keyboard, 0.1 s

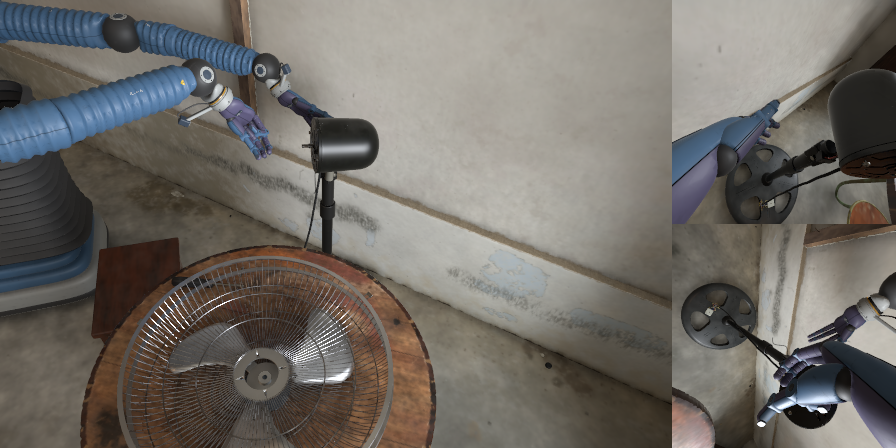R -158 766 963, 59 60 -54, 24 51 83, 45, tips 15 12 144, 24 71 142, 6 71 142, -9 31 71. L -55 852 1152, 15 49 -86, -80 -45 -40, 5, tips 62 -120 84, 26 -137 132, -5 -143 138, -21 -132 135. Camera 1616, 3 73 68, 100 -5 0

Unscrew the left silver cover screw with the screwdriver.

R> a6 f2 s15 i5 e9
